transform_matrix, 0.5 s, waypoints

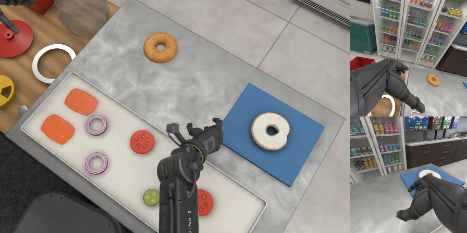R 538 -385 950, 52 43 -73, 62 -79 -3, 35, tips 13 7 105, 13 72 105, 5 37 63, -8 34 56, -18 33 50. L 553 92 1118, 13 -77 -63, -96 -24 10, 81, tips 13 10 103, 18 -89 104, 3 -89 105, -11 -90 102, -24 -88 86. Base. Camera 254 -452 1765, 31 16 -94, 42 -91 -1
right matrix: 0.588 0.618 0.522 0.538 0.440 -0.786 0.434 -0.385 0.679 -0.026 -0.734 0.950; gripper: 0.035; thumb: 0.013 0.007 0.105; index: 0.013 0.072 0.105; middle: 0.005 0.037 0.063; ring: -0.008 0.034 0.056; little: -0.018 0.033 0.050
left matrix: 0.231 -0.965 0.127 0.553 -0.593 -0.243 -0.768 0.092 0.771 0.102 -0.628 1.118; gripper: 0.081; thumb: 0.013 0.010 0.103; index: 0.018 -0.089 0.104; middle: 0.003 -0.089 0.105; ring: -0.011 -0.090 0.102; little: -0.024 -0.088 0.086
base: 0.000 0.000 0.000

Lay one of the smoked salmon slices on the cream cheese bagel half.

right matrix: 0.299 0.922 0.245 0.490 0.715 -0.387 0.582 -0.176 0.632 0.002 -0.775 0.941
left matrix: 0.230 -0.965 0.128 0.553 -0.592 -0.243 -0.768 0.092 0.772 0.101 -0.627 1.118
